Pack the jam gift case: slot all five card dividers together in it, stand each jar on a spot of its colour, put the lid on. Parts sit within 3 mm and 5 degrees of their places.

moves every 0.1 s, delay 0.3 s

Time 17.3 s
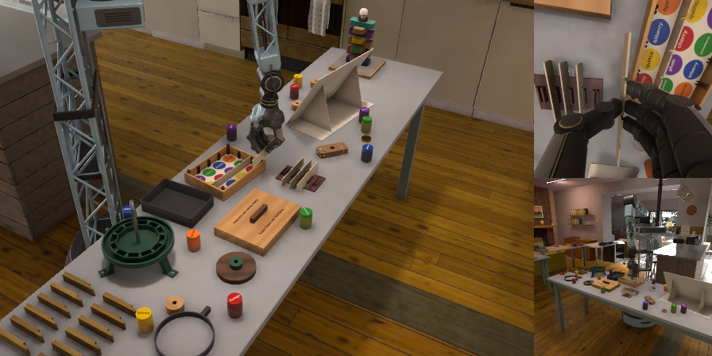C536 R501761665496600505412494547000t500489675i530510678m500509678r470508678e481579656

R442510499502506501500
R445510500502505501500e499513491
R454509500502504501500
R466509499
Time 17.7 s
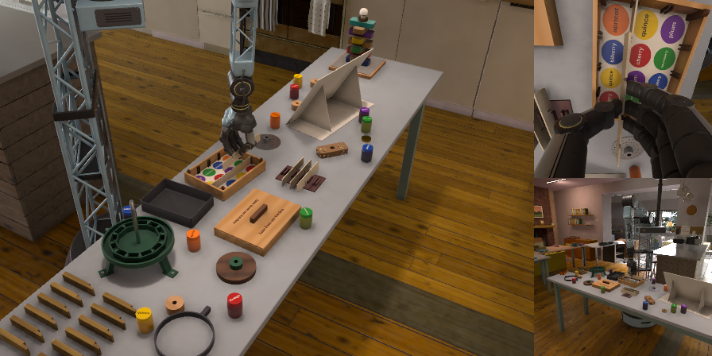C536 R474765664496599510417491556000t500489675i530510678m500509678r470508678e480580653

R481507500
R493504501500500500500
hold
hold
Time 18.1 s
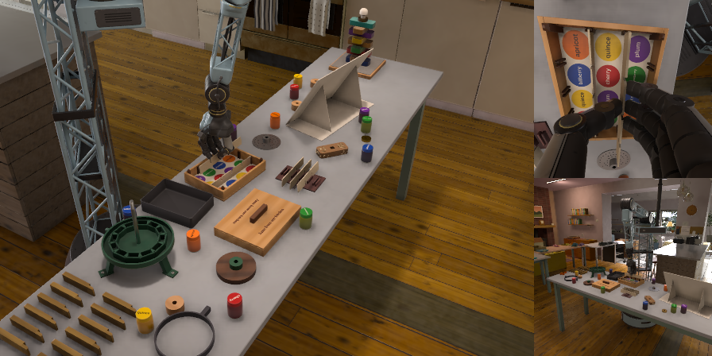C536 R460768664496599512420489558000t500489675i530510678m500509678r470508678e479584650

hold
R501503499501499501500
R502506498502498502500
R501509498
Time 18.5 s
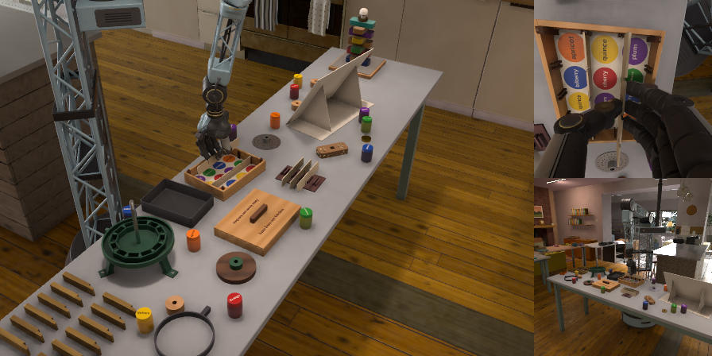C536 R459769664496599512420489558000t500489675i530510678m500509678r470508678e480586650

R500510498
R499510500499500501500
R500508499498500501500
R500507500497500502500
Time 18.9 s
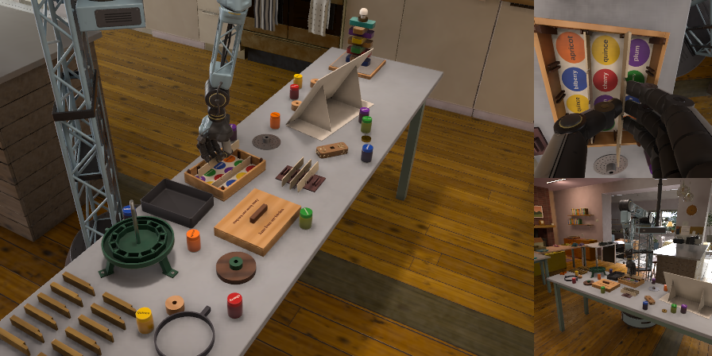C536 R459771664494599514419487557000t500489675i530510678m500509678r470508678e478588646

R500507501497500502500
R501509502497500503500
R502510502497500502500
R501510501
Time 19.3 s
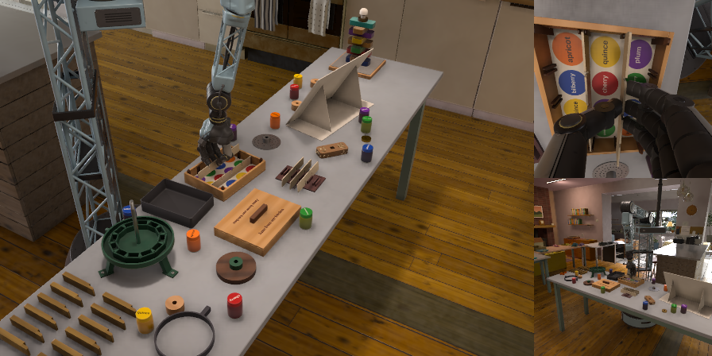C536 R459775664491599510419487557000t500489675i530510678m500509678r470508678e482592652

R500511500
R500511500
R500509500
R500506500
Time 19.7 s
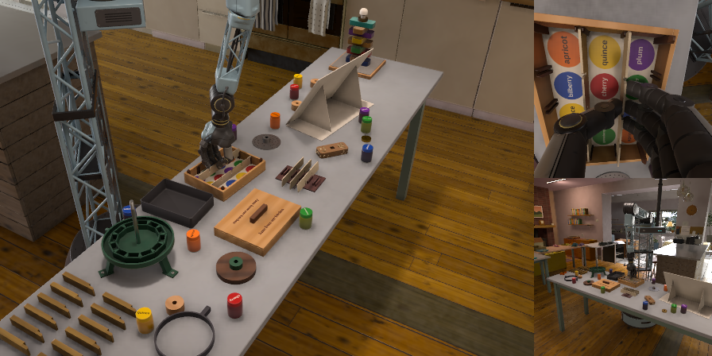C536 R459779664489599508419487558000t500489675i530510678m500509678r470508678e485595656

hold
hold
hold
R500500500t500510496i500495498m500495498r500495498
